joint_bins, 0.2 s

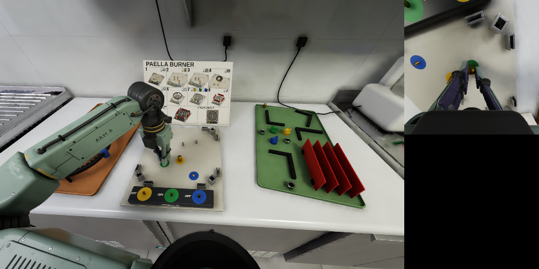R joints -87 97 73 123 -105 -100 160, 576 166 51, 0 0 -100, 30 95 0, 13. Torso joints 615. Base. Head 3 43. Camera 239 5 488, 73 4 -68, 5 -100 0

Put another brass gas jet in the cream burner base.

128 128 128 128 128 128 129 61 128 128 128 128 128 128
